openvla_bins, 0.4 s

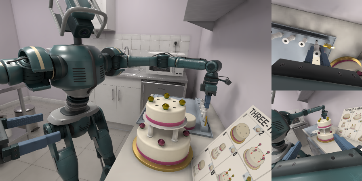R -218 87 359, 68 -11 72, 72 23 -65, 110. L 383 78 807, -3 95 30, -30 27 -91, 21. Base. Camera 438, 4 -95 -30

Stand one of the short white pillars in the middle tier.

128 128 128 128 128 128 255 122 75 107 128 128 128 34 128 128 128
